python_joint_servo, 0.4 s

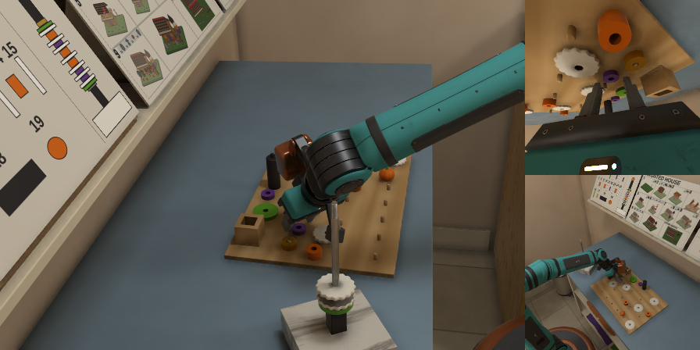R joints -14 -7 123 -39 53 82, 622 26 856, 39 -42 -82, 73 68 0, 39. Camera 423 1002 1564, 22 -83 -52, -97 -22 -7
arm.servo_j([-0.248, -0.123, 2.139, -0.686, 0.925, 1.434])
arm.gripper.move(0.039)

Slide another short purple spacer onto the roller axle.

arm.servo_j([-0.249, -0.118, 2.152, -0.694, 0.910, 1.449])
